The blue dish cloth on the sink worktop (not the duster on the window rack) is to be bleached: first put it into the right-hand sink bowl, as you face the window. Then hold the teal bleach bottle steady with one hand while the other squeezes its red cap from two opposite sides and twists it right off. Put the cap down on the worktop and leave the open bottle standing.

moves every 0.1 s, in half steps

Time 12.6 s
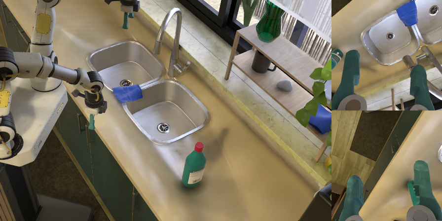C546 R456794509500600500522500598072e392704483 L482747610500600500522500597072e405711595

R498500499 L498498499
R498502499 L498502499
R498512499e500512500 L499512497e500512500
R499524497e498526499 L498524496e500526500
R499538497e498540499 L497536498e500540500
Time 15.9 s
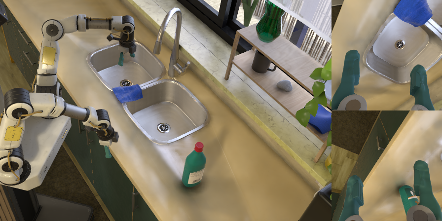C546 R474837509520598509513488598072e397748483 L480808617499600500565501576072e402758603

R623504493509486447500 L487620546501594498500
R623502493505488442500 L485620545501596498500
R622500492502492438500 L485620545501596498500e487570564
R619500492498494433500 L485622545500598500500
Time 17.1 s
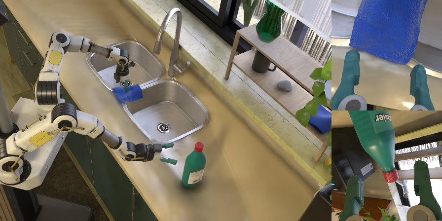C546 R541837506597518516484496599072e431774493 L473874642500600499560500420072e399796629

R550496495497498466500 L495520509500518500500
R533496496498498476500
R514496497499498486500
R504498498
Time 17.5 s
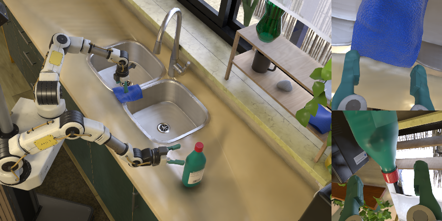C546 R547837506598504517482500598072e436784494 L473876643500600499556500417072e399798630

hold
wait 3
R497498498 L497498498
R495496497 L495496497
hold
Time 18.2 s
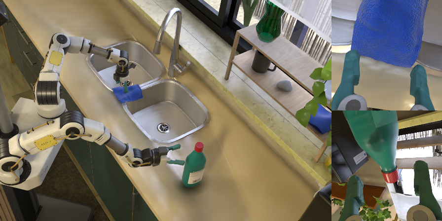C546 R547837506598503518482500598072e436784493 L473875643500600499556500417072e399798630

hold
hold
L498512499
L497526498
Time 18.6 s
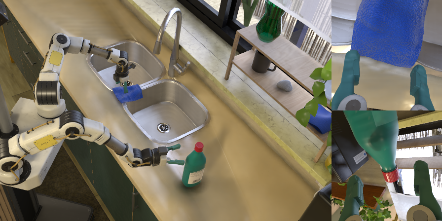C546 R547837506598503518482500598072e436784493 L473876642500600499556500417072e399798630

L497546498e506530506
L498554499
L499552497
L499540497
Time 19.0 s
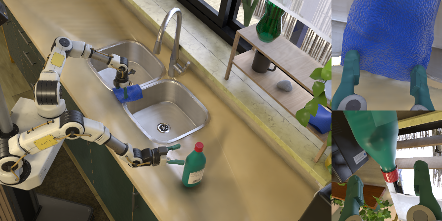C546 R547837506598503518482500598072e436784493 L473887642500600499556499417072e401804631

R497498498 L497526498
L497514498
hold
L497508498
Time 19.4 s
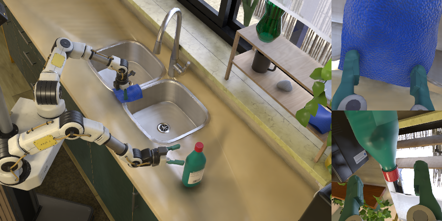C546 R547837505598503518482500598072e436783494 L473889642500600500556500417072e402805631

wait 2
L497506498500502500490
L497504498500502500490
L497504498500502500490
hold
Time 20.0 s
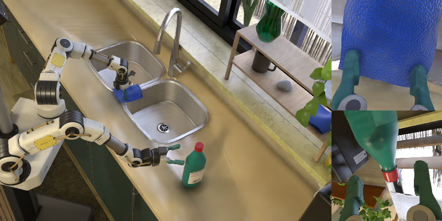C546 R547837506598503518482500598072e436784494 L473889642500600500555500417068e402805631

L497506498500502500490
L497508498500502500490
L498508499500502500490
L498510499499502502490
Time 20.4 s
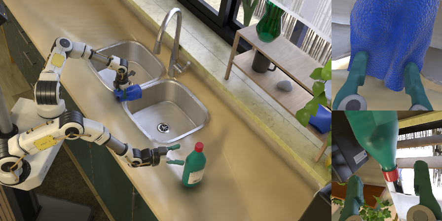C546 R546837505598503518482500598072e436784494 L473888642500600500555500416051e401805631

L498510499499502502490
L496510500500502500490
L495510501500502500490
L495508501502502501490
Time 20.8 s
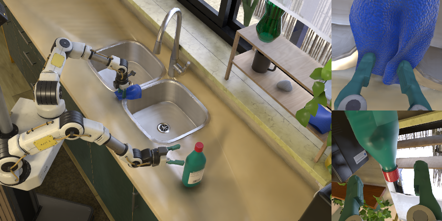C546 R547837505598503518482500598072e436784494 L473888642501600499553499415032e401805631

L498506499501502503490
L499500497502502501490
L499490497500502500490
L501476494500502500492
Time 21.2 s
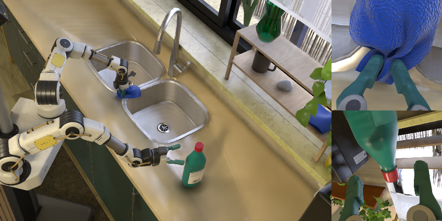C546 R547837506598503518482500598072e436784494 L473889642500600500552500415010e401805631

L503454490500500500495
L507434485
L508424484
L508424484
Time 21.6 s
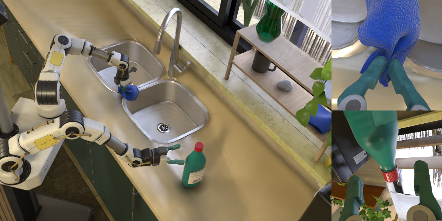C546 R547837506598503518482500598072e436783493 L474878640500600500552500415002e400799630

L506440487
L503460490e499490497
L501480494
hold
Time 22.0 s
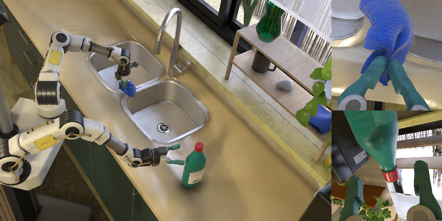C546 R547837506598503518482500598072e436784493 L476869638500600500552500415002e400795629

hold
hold
hold
hold
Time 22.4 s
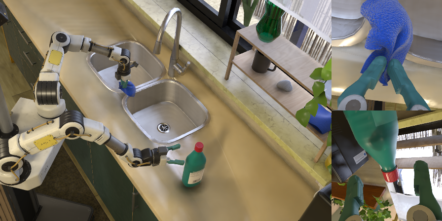C546 R547837506598503518482500598072e436783493 L476869638500600500552500415002e400795629

hold
hold
hold
hold
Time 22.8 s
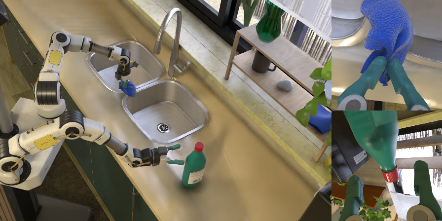C546 R547837506598503518482500598072e436784493 L476869638500600500552500415002e400795629

hold
hold
hold
hold
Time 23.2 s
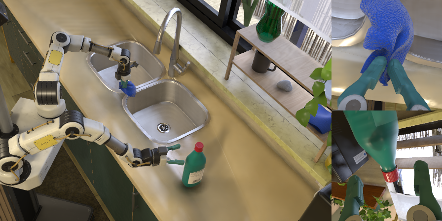C546 R547837506598503518482500598072e436784493 L476869638500600500552500415002e400795629

hold
hold
hold
hold
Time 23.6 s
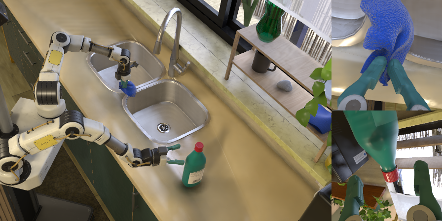C546 R547837506598503518482500598072e436784493 L476869638500600500552500415002e400795629

hold
L506500490501506498500
L519502481502514497500
L537506466503524495500
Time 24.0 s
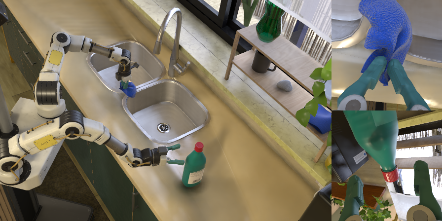C546 R547837506598503518482500598072e436784493 L476869637501600500550500413002e401795629

L552510452505534491500
L572514436507546488500
L586518423508554486500
L595524417511560486500
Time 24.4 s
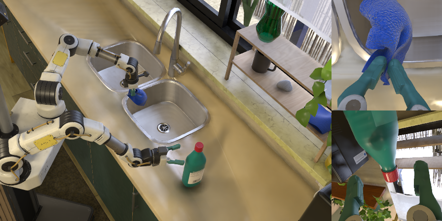C546 R547837506598503518482500598072e436784493 L491872625508600503522501402002e411798628

L595532420514564485500
L590546433517566484500
L581564446518566485500e566550479
L571584463520566486500
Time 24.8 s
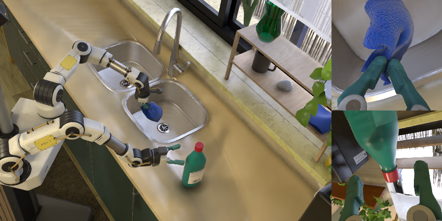C546 R547837506598503518482500598072e436783494 L509882612519598507479511403002e426805624

R498498499 L561602476522564487500
R511498502 L554614488524564487500
R527498502 L550616495524562487500
R549500504 L542606500523554488500
